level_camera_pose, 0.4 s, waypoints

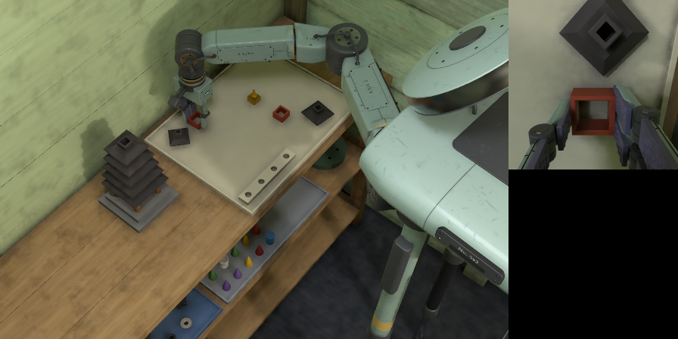R -159 1461 1221, 0 100 0, -81 0 59, 35. Base. Camera 2247, -1 81 58, 100 1 0
R460865555500600500419500559035 B500500500

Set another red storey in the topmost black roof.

R451836539500600500420500561000
